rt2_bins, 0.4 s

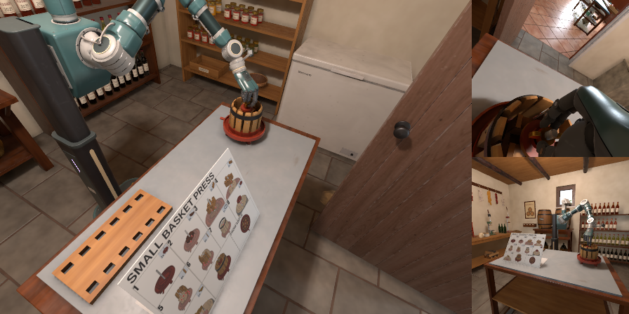R 407 -521 991, 0 0 -100, -26 -96 0, 17, tips 16 29 123, 24 59 125, 7 62 126, -10 40 61, -21 40 55. Base. Camera -418 -841 1549, 64 27 -72, 46 -88 8

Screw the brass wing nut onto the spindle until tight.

0 128 128 128 127 128 60 251 127 130 127 128 128 128 128 127 128 128 129 125 128 129 126 128 128 128
